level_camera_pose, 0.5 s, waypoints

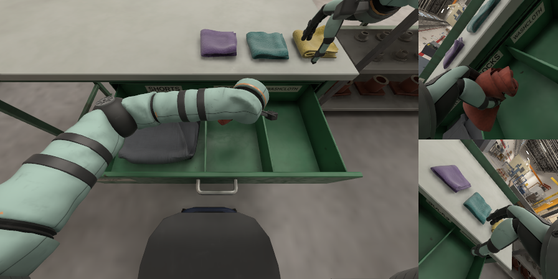R 250 214 351, 0 100 8, -1 -8 100, 65, tips 12 0 105, 18 78 106, 3 79 106. L 88 402 296, 0 100 4, 0 4 -100, 18, tips 13 -19 105, 18 -50 106, 3 -50 105. Base. Head 0 45. Camera 549, 0 91 42, 100 0 0
R562554338500600508499492600065t500500500i500500500m500500500 L522601324500600504500504400018t500500500i500500500m500500500 B500500500 E500500

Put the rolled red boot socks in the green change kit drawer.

L523618324500600507500507400002t500496499i500503499m500502499
